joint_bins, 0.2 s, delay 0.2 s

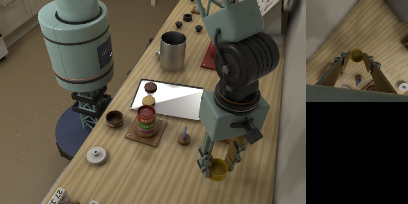R joints 35 46 92 0 41 18, 725 -493 84, 2 -1 -100, -81 -59 -1, 57. Torso joints 154. Camera 702 -941 734, -24 66 -71, 94 34 1

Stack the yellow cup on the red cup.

130 115 149 128 119 106 76 128
